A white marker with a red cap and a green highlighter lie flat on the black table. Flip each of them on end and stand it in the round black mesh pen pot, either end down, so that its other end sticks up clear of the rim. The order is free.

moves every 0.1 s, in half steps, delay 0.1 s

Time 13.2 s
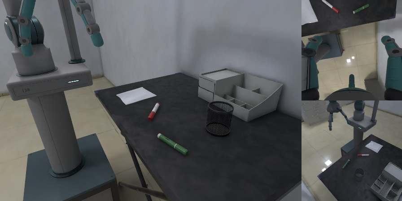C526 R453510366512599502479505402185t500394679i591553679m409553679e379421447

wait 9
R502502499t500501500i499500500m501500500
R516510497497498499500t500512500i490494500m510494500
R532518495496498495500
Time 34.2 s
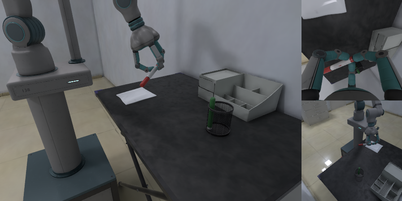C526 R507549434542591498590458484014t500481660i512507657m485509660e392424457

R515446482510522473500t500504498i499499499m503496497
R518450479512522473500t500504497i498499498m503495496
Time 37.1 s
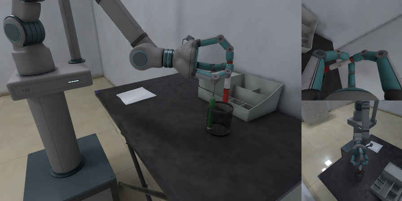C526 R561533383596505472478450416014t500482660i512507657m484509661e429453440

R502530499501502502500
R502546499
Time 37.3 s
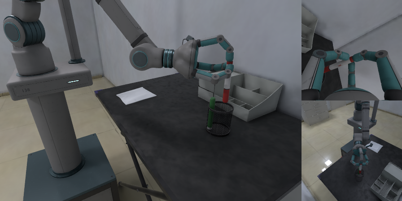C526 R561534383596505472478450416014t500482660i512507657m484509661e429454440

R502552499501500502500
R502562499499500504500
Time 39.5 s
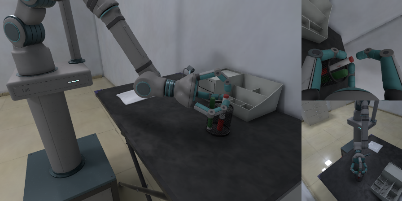C526 R562561382595508471479449417034t500473661i522512660m476513661e439471437

R489468504t500497500
R481450506
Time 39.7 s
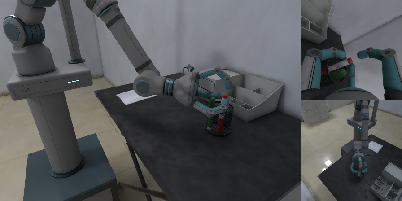C526 R562558383595507471479449417040t500470661i526515660m474515660e438470437

R473438507501500504500t500496501i503502501m497502501
R463426510503500509500t500497500
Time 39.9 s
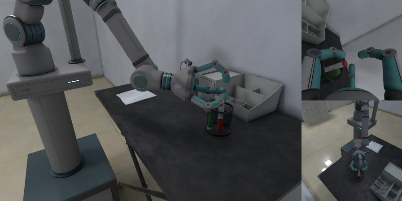C526 R559553383595508471479449417042t500469661i527515660m473516661e436465438

R454424514506500517500t500497501i505503504m496502504
R448424516508500523500t500495508i507504510m493504510
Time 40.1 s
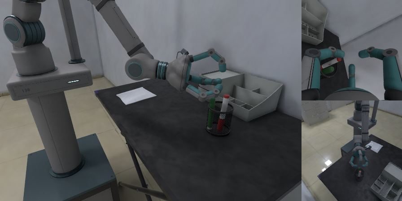C526 R555545385595513471481449416047t500467661i529516661m471517661e430457440

R448426516508500525500t500496507i505503508m495503508
R450428515507500525500t500490514i504502510m496502510
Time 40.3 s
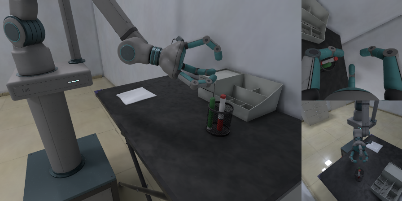C526 R549537386594521472486450414056t500463666i534519668m466520668e421446442

R452434514505500521500t500498504i499500500m501499500
R462448513505500515500t500495506i504503507m496502507
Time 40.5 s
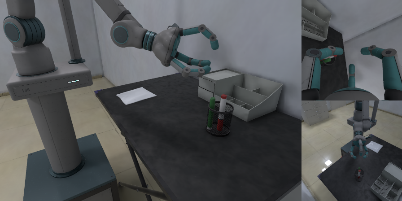C526 R543529388591530472490451413063t500458674i536521673m464521673e412438445

R474466509t500498503
R487482505
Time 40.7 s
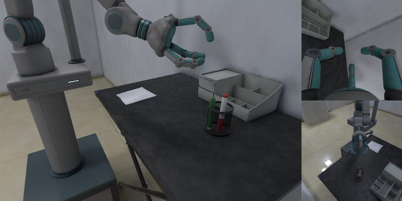C526 R539525389590534473492452413066t500457676i537522675m463521676e404433447

Rt500498502i501500502
hold
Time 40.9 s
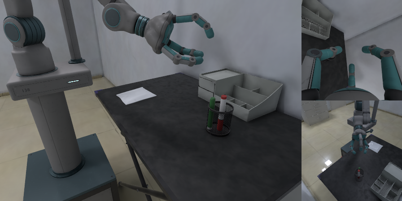C526 R538523390590535473492452413071t500456678i539523678m461523678e402431448

hold
hold
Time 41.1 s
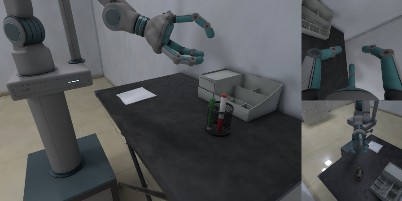C526 R538523390590535473492452413072t500454679i540523679m461523679e402431448

hold
hold
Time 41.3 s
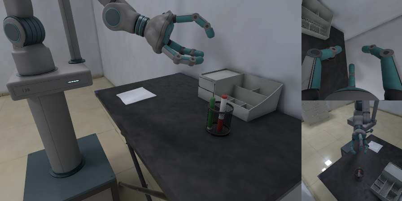C526 R538523390590535473492452413072t500454679i540523679m461523679e402431448

hold
hold
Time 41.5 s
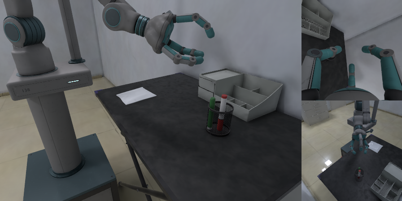C526 R538523390590535473492452413072t500454679i540523679m461523679e402431448

hold
hold
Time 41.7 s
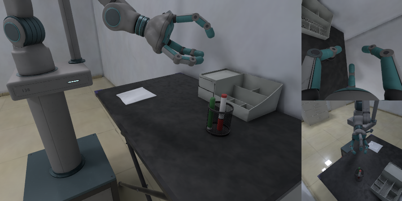C526 R538523390590535473492452413072t500454679i540523679m461523679e402431448

hold
hold
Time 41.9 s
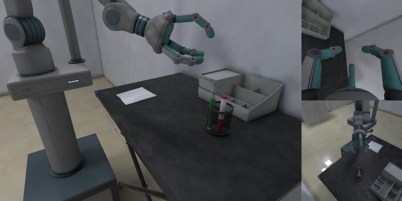C526 R538523390590535473492452413072t500454679i540523679m461523679e402431448

hold
hold
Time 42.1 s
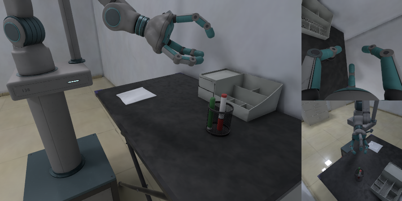C526 R538523390590535473492452413072t500454679i540523679m461523679e402431448

hold
hold
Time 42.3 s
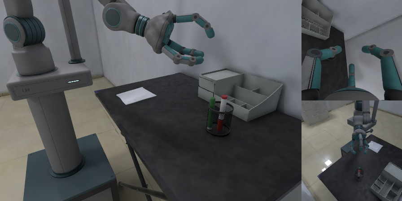C526 R538523390590535473492452413072t500454679i540523679m461523679e402431448

hold
hold
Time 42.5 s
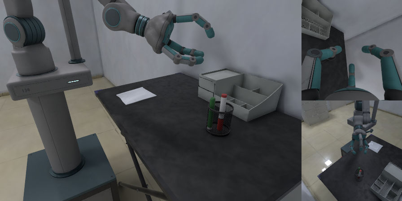C526 R538523390590535473492452413072t500454679i540523679m461523679e402431448

hold
hold
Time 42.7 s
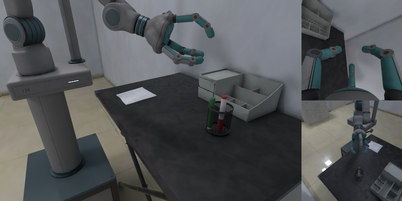C526 R538523390590535473492452413072t500454679i540523679m461523679e402431448

hold
hold
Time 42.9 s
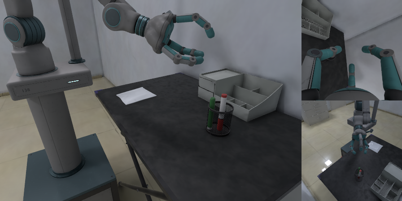C526 R538523390590535473492452413072t500454679i540523679m461523679e402431448

hold
hold
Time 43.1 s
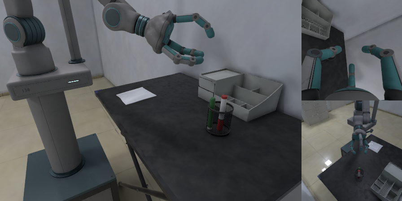C526 R538523390590535473492452413072t500454679i540523679m461523679e402431448

hold
hold
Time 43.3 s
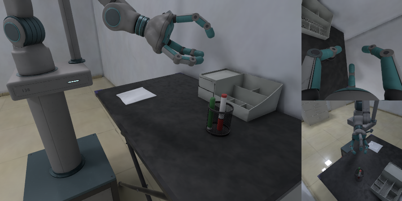C526 R538523390590535473492452413072t500454679i540523679m461523679e402431448

hold
hold
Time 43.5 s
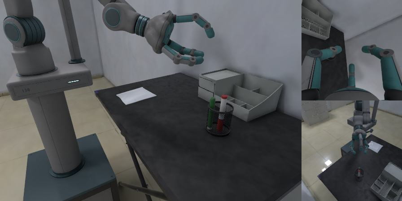C526 R538523390590535473492452413072t500454679i540523679m461523679e402431448

hold
hold
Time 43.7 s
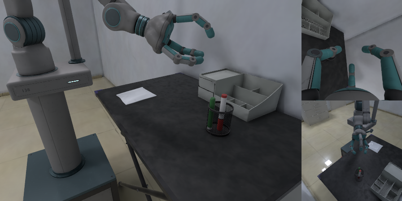C526 R538523390590535473492452413072t500454679i540523679m461523679e402431448

hold
hold
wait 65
done
